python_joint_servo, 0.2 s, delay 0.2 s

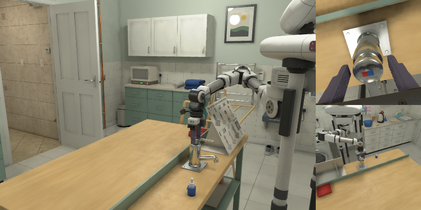R joints 28 107 -94 129 -78 76 -108, 540 220 963, -1 0 -100, 44 -90 0, 62. Torso joints 681. Base. Camera -361 1059 1407, 81 -55 -21, -56 -83 0
arm.servo_j([0.493, 1.873, -1.642, 2.248, -1.366, 1.329, -1.881])
arm.gripper.move(0.062)
torso.move(0.681)
base.move(0.000, 0.000, 0.000)

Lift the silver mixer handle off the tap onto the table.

arm.servo_j([0.494, 1.874, -1.642, 2.249, -1.367, 1.328, -1.880])
arm.gripper.move(0.022)
